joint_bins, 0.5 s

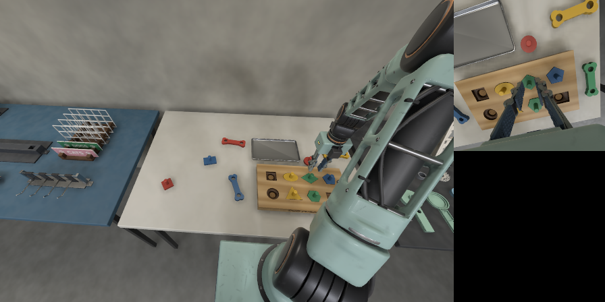R joints 30 37 5 112 -6 32 -22, 440 -202 106, 0 -1 -100, 1 -100 1, 29. Torso joints 361. Base. Camera -6 140 751, 61 4 -79, 7 -100 0

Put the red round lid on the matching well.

121 172 132 55 121 159 137 96 128 128 128 128
